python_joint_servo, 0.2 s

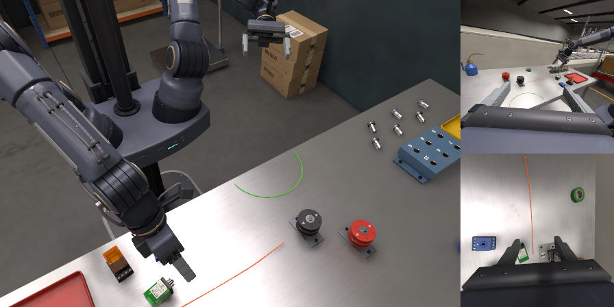R joints -15 36 -7 86 -10 40 101, 596 -118 995, 36 20 -91, 93 -2 36, 70. L joints -9 -42 -70 124 33 73 68, 232 370 1121, 81 -57 -13, -57 -82 6, 110. Torso joints 515. Camera 894 -198 1657, -55 37 -75, 55 83 0
right.servo_j([-0.262, 0.626, -0.127, 1.497, -0.170, 0.690, 1.770])
right.gripper.move(0.070)
left.servo_j([-0.153, -0.741, -1.228, 2.159, 0.583, 1.274, 1.194])
left.gripper.move(0.110)
torso.move(0.515)

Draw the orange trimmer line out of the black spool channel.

finish()
